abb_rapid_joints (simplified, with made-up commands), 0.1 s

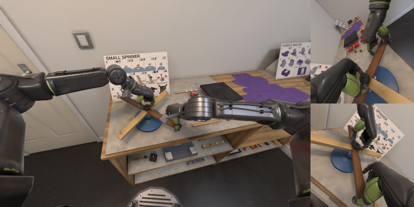R joints 87 40 -87 130 54 -78 71, 412 -59 100, 0 1 -100, 92 38 1, 50, tips 15 2 125, 15 91 126, 6 44 74, -10 40 66, -21 39 60. L joints 101 41 -100 101 104 -49 -12, 487 69 125, 0 0 -100, -38 92 0, 14, tips 15 -27 124, 16 -68 126, 7 -44 64, -10 -41 58, -22 -40 52. Torso joints 380. Base. Head 3 44. Camera 106 5 513, 72 4 -69, 5 -100 0
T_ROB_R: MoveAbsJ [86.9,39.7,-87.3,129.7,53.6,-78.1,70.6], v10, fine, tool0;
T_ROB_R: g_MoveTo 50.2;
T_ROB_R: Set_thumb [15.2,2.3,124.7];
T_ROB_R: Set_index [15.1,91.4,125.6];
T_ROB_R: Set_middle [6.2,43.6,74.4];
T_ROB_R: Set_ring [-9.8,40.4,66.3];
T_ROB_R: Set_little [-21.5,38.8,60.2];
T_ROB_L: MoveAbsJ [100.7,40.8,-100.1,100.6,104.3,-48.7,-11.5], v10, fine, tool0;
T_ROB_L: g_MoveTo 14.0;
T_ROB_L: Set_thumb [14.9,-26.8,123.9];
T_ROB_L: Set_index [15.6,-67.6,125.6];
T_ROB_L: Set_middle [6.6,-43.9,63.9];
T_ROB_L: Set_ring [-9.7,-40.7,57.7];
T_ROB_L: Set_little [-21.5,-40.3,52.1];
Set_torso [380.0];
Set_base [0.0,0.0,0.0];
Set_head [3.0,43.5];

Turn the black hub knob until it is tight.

T_ROB_R: MoveAbsJ [86.6,39.7,-87.5,129.7,53.2,-78.0,70.6], v20, fine, tool0;
T_ROB_R: g_MoveTo 49.9;
T_ROB_R: Set_thumb [15.2,1.9,123.9];
T_ROB_R: Set_index [15.3,91.5,125.0];
T_ROB_R: Set_middle [6.2,43.6,74.9];
T_ROB_R: Set_ring [-9.8,40.4,66.4];
T_ROB_R: Set_little [-21.3,38.8,60.2];
T_ROB_L: MoveAbsJ [88.3,37.1,-83.6,90.5,111.5,-65.7,-40.0], v800, fine, tool0;
T_ROB_L: g_MoveTo 0.0;
T_ROB_L: Set_thumb [16.6,-48.1,117.8];
T_ROB_L: Set_index [19.1,-42.4,117.1];
T_ROB_L: Set_middle [6.6,-44.9,63.1];
T_ROB_L: Set_ring [-9.7,-41.3,57.2];
T_ROB_L: Set_little [-21.4,-40.8,51.5];
Set_torso [382.4];
